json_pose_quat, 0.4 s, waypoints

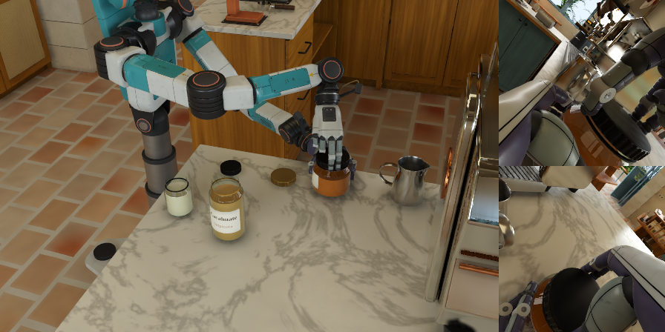R 664 -208 105, 0 0 -100, 31 -95 0, 81, tips 14 2 123, 24 99 121, 6 97 123, -8 29 71, -16 31 62. L 672 -200 53, 30 -94 -15, -95 -30 0, 93, tips 15 15 120, 21 -95 122, 4 -93 123, -12 -94 120, -28 -89 104. Camera 877 -1378 909, -29 76 -58, 94 34 -4
{"right": {"position": [0.664, -0.208, 0.105], "rotation": [0.002, -0.988, -0.157, 0.000], "gripper": 0.081, "thumb": [0.014, 0.002, 0.123], "index": [0.024, 0.099, 0.121], "middle": [0.006, 0.097, 0.123], "ring": [-0.008, 0.029, 0.071], "little": [-0.016, 0.031, 0.062]}, "left": {"position": [0.672, -0.200, 0.053], "rotation": [0.384, 0.612, -0.448, 0.526], "gripper": 0.093, "thumb": [0.015, 0.015, 0.120], "index": [0.021, -0.095, 0.122], "middle": [0.004, -0.093, 0.123], "ring": [-0.012, -0.094, 0.120], "little": [-0.028, -0.089, 0.104]}}

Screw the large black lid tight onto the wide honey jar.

{"right": {"position": [0.665, -0.209, 0.104], "rotation": [0.001, -0.988, -0.156, 0.000], "gripper": 0.066, "thumb": [0.018, 0.052, 0.110], "index": [0.022, 0.076, 0.124], "middle": [0.006, 0.068, 0.119], "ring": [-0.008, 0.028, 0.064], "little": [-0.017, 0.031, 0.057]}, "left": {"position": [0.673, -0.199, 0.053], "rotation": [0.381, 0.615, -0.449, 0.525], "thumb": [0.015, 0.016, 0.120], "index": [0.021, -0.096, 0.121], "middle": [0.004, -0.094, 0.123], "ring": [-0.012, -0.095, 0.120]}}
